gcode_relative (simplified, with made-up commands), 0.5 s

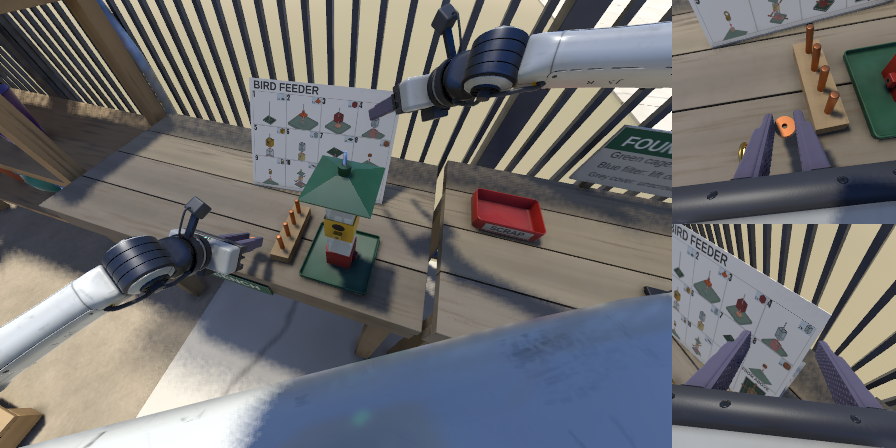R 636 -257 262, 78 11 -62, 14 -99 0, 88. L 480 122 64, 57 -34 -75, -52 -85 0, 27. Base. Head -12 54. Camera 142 -15 541, 58 -13 -81, -21 -98 0

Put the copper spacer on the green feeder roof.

T2 G91 G1 X-16.6 Y-30.8 Z110.2 A0.5 B-0.9 C-5.4 S0.1
